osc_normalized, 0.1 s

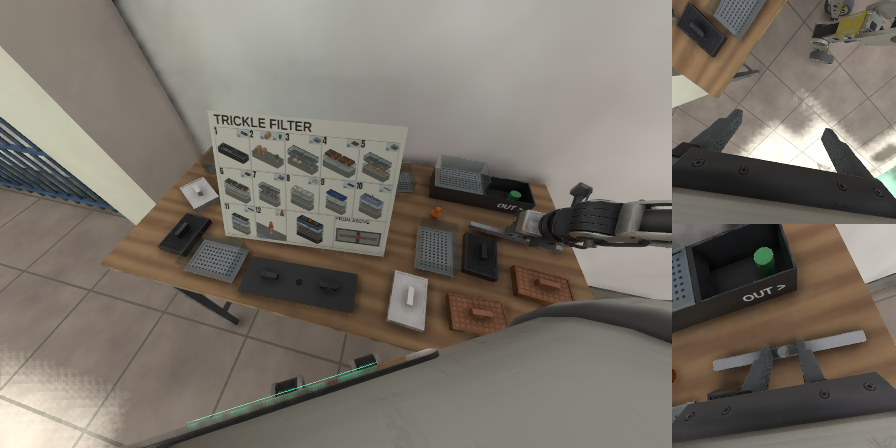R 298 -553 32, 41 -30 -86, -59 -81 0, 34. L 259 390 282, 0 0 -100, -100 0 0, 110. Base. Head -15 54. Camera 111 -19 510, 57 -15 -81, -26 -97 0

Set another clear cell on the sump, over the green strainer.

[-0.001, 0.000, 0.002, 0.000, 0.000, 0.000, 0.38, 0.000, 0.000, 0.000, 0.000, 0.000, 0.000, -1.00, 0.000, 0.000, 0.000, 0.000, 0.000]
